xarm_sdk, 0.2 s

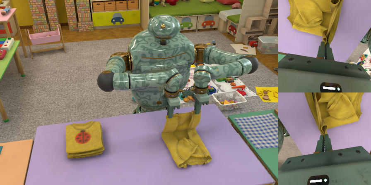R 472 -59 907, -1 0 -100, 100 0 -1, 4. L 475 81 907, 1 -1 -100, -100 -1 -1, 4. Base. Camera 1382 -425 1683, -81 19 -55, 23 97 -1
right.set_servo_cartesian([472.1, -59.5, 906.9, -179.7, -0.2, 90.1])
right.set_gripper_position(31)
left.set_servo_cartesian([475.3, 81.2, 906.8, -179.6, -0.6, -89.7])
left.set_gripper_position(30)
base.move(0.0, 0.0, 0.0)

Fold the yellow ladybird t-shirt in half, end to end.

right.set_servo_cartesian([471.5, -59.7, 907.4, -179.7, -0.2, 90.1])
right.set_gripper_position(0)
left.set_servo_cartesian([474.8, 81.2, 907.1, -179.6, -0.6, -89.7])
left.set_gripper_position(0)
base.move(6.8, 0.0, 0.0)
